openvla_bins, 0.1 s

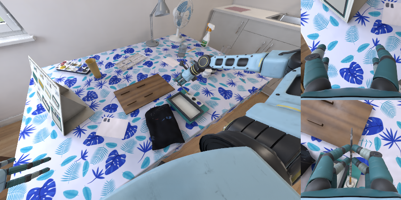R 188 -128 690, -44 28 85, 56 -66 50, 0, tips 19 -7 131, 19 9 130, -19 8 131, -19 -9 131. L -456 244 371, -1 13 99, 100 -1 1, 112, tips 19 66 131, 19 -66 131, -19 -66 131, -19 66 131. Base. Head -26 52. Camera 565, 0 -61 -79

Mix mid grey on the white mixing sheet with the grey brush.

128 127 128 128 128 128 0 128 128 128 128 128 128 128 128 128 128 128 128 128 128 128 128 128 128 255 128 128 128 128 128 128 128 128 128 128 128 128 128 128 128 128 128
